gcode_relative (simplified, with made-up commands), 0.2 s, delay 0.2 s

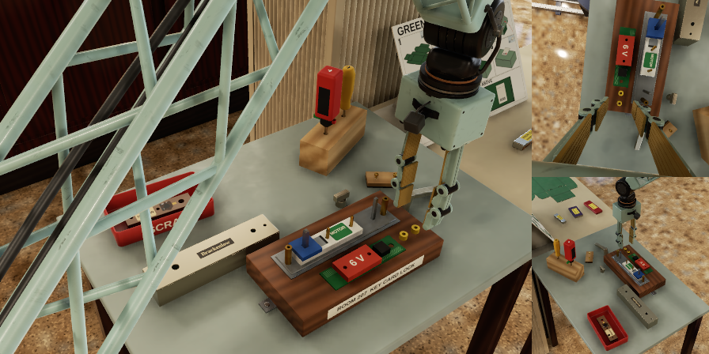R 868 323 112, -2 0 -100, -3 100 0, 58. Base. Camera 241 -161 778, 42 66 -63, 84 -54 0

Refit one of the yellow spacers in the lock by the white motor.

G91 G1 X0.2 Y0.1 Z-0.7
